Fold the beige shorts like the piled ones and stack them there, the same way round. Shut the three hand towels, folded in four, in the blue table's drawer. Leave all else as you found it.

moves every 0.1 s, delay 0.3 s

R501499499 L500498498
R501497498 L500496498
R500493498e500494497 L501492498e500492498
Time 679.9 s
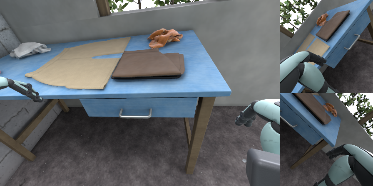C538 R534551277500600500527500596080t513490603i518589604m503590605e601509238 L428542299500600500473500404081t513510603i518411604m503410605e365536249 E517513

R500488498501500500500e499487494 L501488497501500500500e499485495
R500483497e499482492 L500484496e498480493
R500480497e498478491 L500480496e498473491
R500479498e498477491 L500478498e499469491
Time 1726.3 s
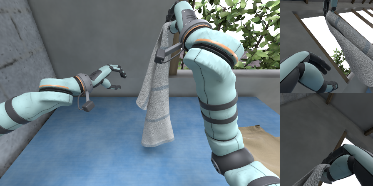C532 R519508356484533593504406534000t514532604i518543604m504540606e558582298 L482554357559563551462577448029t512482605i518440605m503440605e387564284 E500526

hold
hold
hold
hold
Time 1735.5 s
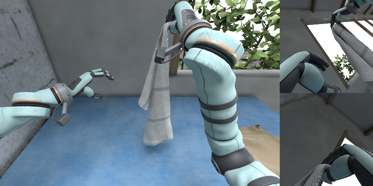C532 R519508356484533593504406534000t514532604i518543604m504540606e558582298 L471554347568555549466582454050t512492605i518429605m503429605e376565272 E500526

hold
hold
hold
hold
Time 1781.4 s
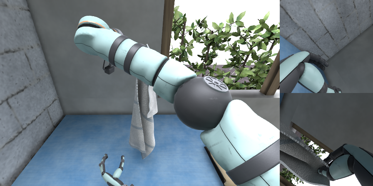C527 R503521375593526526473500596000t516533604i518544604m503538605e525529298 L472623342508482598600500491057t513495605i518426605m503426605e428624267 E500526

L503498500499499500500
L506499500498499500500
L510499499497498500500
L513499499496497500500
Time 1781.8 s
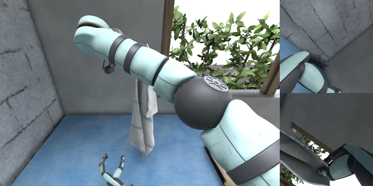C527 R503521374593526526473500596000t516533604i518544604m503538605e524529298 L472623342508482598600500492057t513495605i518426605m503426605e425615279 E500526

L513500499496497500500
L514500499496498500500
L514500499496498499500
L514500499496497499500
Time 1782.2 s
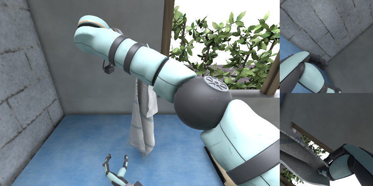C527 R503521374593526526473500596000t516533604i518544604m503538605e524529298 L476623342504488599600500496057t513495605i518426605m503426605e431617278 E500526

L514500500496497500500
L513499500496498500500
L513499499496498500500
L514499499496498500500
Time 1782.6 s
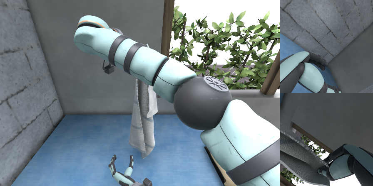C527 R503521374593526526473500596000t516533604i518544604m503538605e524529298 L481624342500493600600499500057t513495605i518426605m503426605e437618277 E500526

L514500499496498500500
L513500500496497500500
L513499500496497500500
L513499500496498500500e517494503
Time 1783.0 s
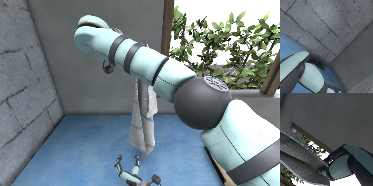C527 R503521374593526526473500596000t516533604i518544604m503538605e524529298 L488625343496500600600499504057t513495605i518426605m503426605e446619276 E500526

L513500499496498500500e517493504
L514500499495497500500e518493502
L514500500495497499500e518493503
L513499500496498499500e516492504
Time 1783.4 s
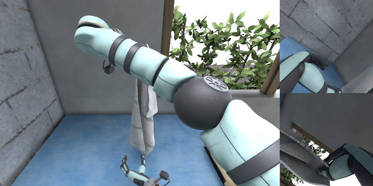C527 R503521374593526526473500596000t516533604i518544604m503538605e524529298 L493626343492506599600499508057t513495605i518426605m503426605e454617276 E500526

L510499499497498500500e512492504
L506499499498499500500e508493504
L503499499e504495503
L501498498499500500500e501497503
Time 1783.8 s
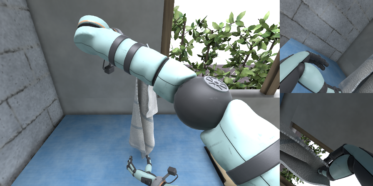C527 R503521374593526526473500596000t516533604i518544604m503538605e524529298 L499626343488512599599500512057t513495605i518426605m503426605e461614277 E500526

L500498498e500499502
hold
hold
hold
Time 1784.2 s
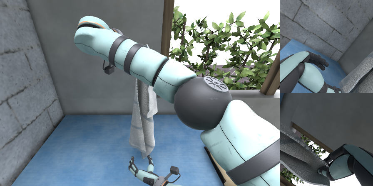C527 R503521374593526526473500596000t516533604i518544604m503538605e524529298 L500627343488514598599500513057t513495605i518426605m503426605e463613277 E500526

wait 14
L501499502
L502499505e503489512
L503500508e504483517
L503500511e506480519
L503500511e507480517
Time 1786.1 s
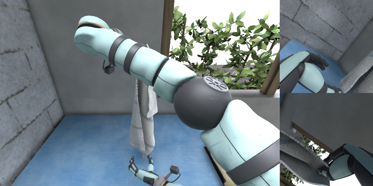C527 R503521374593526526473500596000t516533604i518544604m503538605e524529298 L500627344488514598599500513057t513495605i518426605m503426605e463611279 E500526

L502500511e507483513
L501499510e507486508
L500498509e507490505
L500498509e506493502
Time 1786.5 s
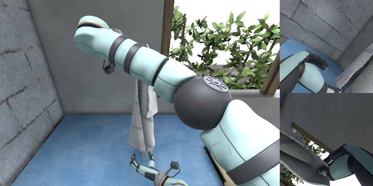C527 R503521374593526526473500596000t516533604i518544605m503538605e524529298 L501628349488513598599500513057t513495605i518426605m503426605e467602286 E500526

L500499509e507495501
L499499509e507495500
L499499508e506496500
L499499507e506497500
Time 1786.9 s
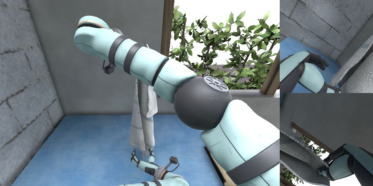C527 R503521374593526526473500596000t516533604i518544605m503538605e524529298 L502628355487514598599500513057t513495605i518426605m503426605e470599287 E500526

L499499507e506497499
L498498508e506496499
L497498507e505496500
L497499504e503497501
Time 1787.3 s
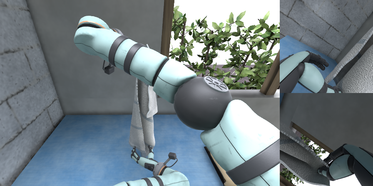C527 R503521374593526526473500596000t516533604i518544604m503538605e524529298 L501629359487514598599500513057t513495605i518426605m503426605e472597287 E500526

L498498502e502498501
Le501499500
hold
hold
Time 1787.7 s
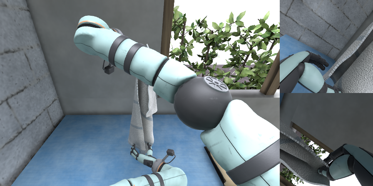C527 R503521374593526526473500596000t516533604i518544604m503538605e524529298 L500629362488514598599500512057t513495605i518426605m503426605e474596287 E500526

hold
hold
L498497498
hold
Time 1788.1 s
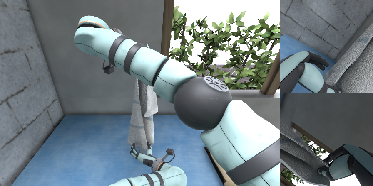C527 R503521374593526526473500596000t516533604i518544605m503538605e524529298 L500629362488514598599500512057t513495605i518426605m503426605e474596287 E500526

hold
hold
hold
hold
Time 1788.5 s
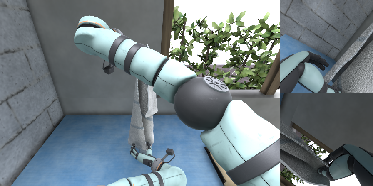C527 R503521374593526526473500596000t516533604i518544605m503538605e524529298 L500628362488514598599500512057t513495605i518426605m503426605e473596288 E500526

hold
hold
hold
hold
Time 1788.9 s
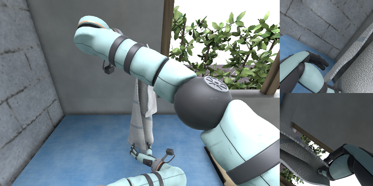C527 R503521374593526526473500596000t516533604i518544604m503538605e524529298 L500628362488514598599500512057t513495605i518426605m503426605e473596288 E500526

hold
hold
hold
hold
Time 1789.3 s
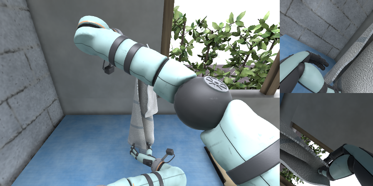C527 R503521374593526526473500596000t516533604i518544605m503538605e524529298 L500628362488514598599500512057t513495605i518426605m503426605e473596288 E500526

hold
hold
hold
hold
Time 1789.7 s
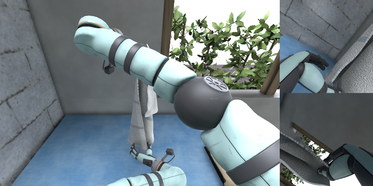C527 R503521374593526526473500596000t516533604i518544605m503538605e524529298 L500628362488514598599500512057t513495605i518426605m503426605e473596288 E500526

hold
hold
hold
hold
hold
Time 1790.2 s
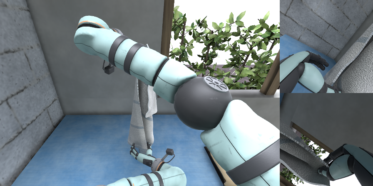C527 R503521374593526526473500596000t516533604i518544604m503538605e524529298 L500628362488514598599500512057t513495605i518426605m503426605e473596288 E500526

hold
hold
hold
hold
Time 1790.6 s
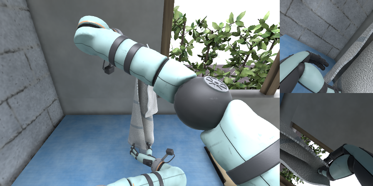C527 R503521374593526526473500596000t516533604i518544605m503538605e524529298 L500628362488514598599500512057t513495605i518426605m503426605e473596288 E500526

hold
Lt500498500i500504500m500504500
Lm500505500
Li500504500m500505500
Lt500498500i500504500m500504500
Lt500497500
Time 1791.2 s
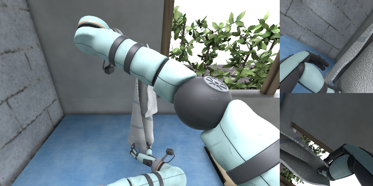C527 R503521374593526526473500596000t516533604i518544604m503538605e524529298 L500628362488514598599500512053t513494605i518429605m503429605e473596288 E500526

hold
hold
Lt500497500
hold
Lt500494499i500505499m500503499
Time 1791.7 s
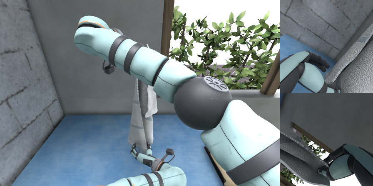C527 R503521374593526526473500596000t516533604i518544604m503538605e524529298 L500628362488514598599500512047t513492605i518433605m503432605e473596288 E500526

Lt500501500i500501500m500501500
Lt500496500i500505500m500505500
Lt500496500i500504500m500504500
Lm500505500
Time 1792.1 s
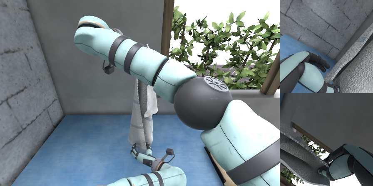C527 R503521374593526526473500596000t516533604i518544604m503538605e524529298 L500628362488514598599500512040t513487605i518435605m503434605e473596288 E500526

Lt500495500
Lt501487497i500508498m500504499
Lt500499500i500500501m500501500
Lt500494499i500503500m500502500
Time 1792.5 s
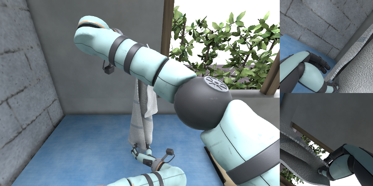C527 R503521374593526526473500596000t516533604i518544604m503538605e524529298 L500628362488514598599500512032t513484605i518439605m503439605e473596288 E500526

Lt500492498i500505499m500504499
Lt499503500i500499500m500499500
Lt499500501i500503501m500503501
Lt499501502m500503501
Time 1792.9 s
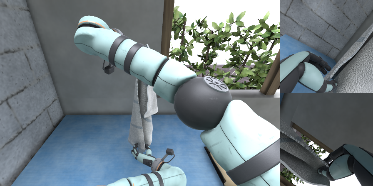C527 R503521374593526526473500596000t516533604i518544604m503538605e524529298 L500628362488514598599500512022t513477604i518443605m503441605e473596288 E500526

Lt500498501
Lt501495499i500504499m500502499
Lt502479493i499515495m500507497
Lt503472488i499520492m500510496
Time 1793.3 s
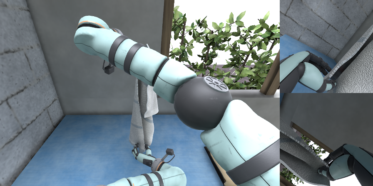C527 R503521374593526526473500596000t516533604i518544605m503538605e524529298 L500628362488514598599500512019t512476605i518446606m503445605e473596288 E500526

Lt504469483i499522489m501512495
Lt504471482i499521489m501511496
Lt505471481i499521488
Li499522488m500510496
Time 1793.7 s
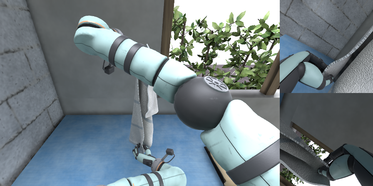C527 R503521374593526526473500596000t516533604i518544605m503538605e524529298 L500628362488514598599500512000t513464601i517454603m503451603e473596288 E500526

Lt505471481i498523488m500511495
hold
Lt505470481i498524487m500512495
Lt505469480i498524486
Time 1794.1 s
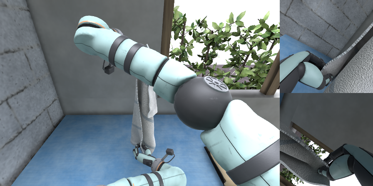C527 R503521374593526526473500596000t516533604i518544605m503538605e524529298 L500628362488514598599500512000t514463601i518454604m504452603e473596288 E500526

Lm499513494
hold
Lt505469479i498525486
Lt505468479
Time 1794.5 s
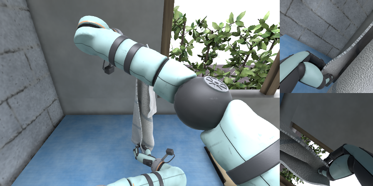C527 R503521374593526526473500596000t516533604i518544604m503538605e524529298 L500628362488514598599500512000t513463602i518455604m504452604e473596288 E500526

Li498525485
Li498526485
Lt506467478m504512494
hold
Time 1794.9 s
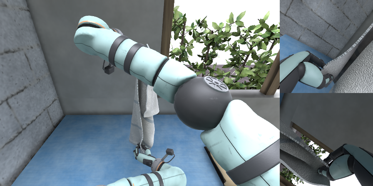C527 R503521374593526526473500596000t516533604i518544604m503538605e524529298 L500628362488514598599500512000t513463602i517455605m500454604e473596288 E500526

Li498526484
Lm498513493
hold
hold
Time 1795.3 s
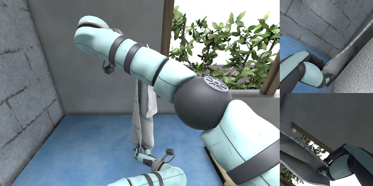C527 R503521374593526526473500596000t516533604i518544605m503538605e524529298 L500628362488514598599500512000t515463602i518455605m507453604e473596288 E500526

hold
hold
hold
hold
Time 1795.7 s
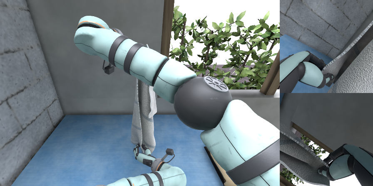C527 R503521374593526526473500596000t516533604i518544604m503538605e524529298 L500629362488514598599500512000t515463602i518455605m508454604e473596288 E500526

hold
hold
hold
hold
